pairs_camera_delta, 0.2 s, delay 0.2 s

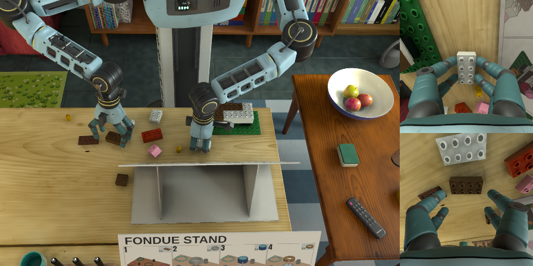R -271 9 1131, -10 71 70, 95 29 -16, 72, tips 18 -44 131, 19 45 131, -19 44 131, -19 -44 131. L 4 31 1161, -4 56 83, -17 81 -56, 29, tips 18 23 131, 19 -23 131, -19 -23 131, -19 23 131. Base. Camera 1001, 4 -56 -83

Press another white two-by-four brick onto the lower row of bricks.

R: grip=-1 thumb thumb_x=+0 thumb_y=+0 thumb_z=+1 index index_x=+0 index_y=+0 index_z=+0 middle middle_x=+0 middle_y=+0 middle_z=+0 ring ring_x=+0 ring_y=+0 ring_z=+0 | L: position x=+2 y=-7 z=-9 grip=-17 thumb thumb_x=+0 thumb_y=-8 thumb_z=-3 index index_x=+0 index_y=+14 index_z=-5 middle middle_x=+0 middle_y=+12 middle_z=-3 ring ring_x=+0 ring_y=-12 ring_z=-4
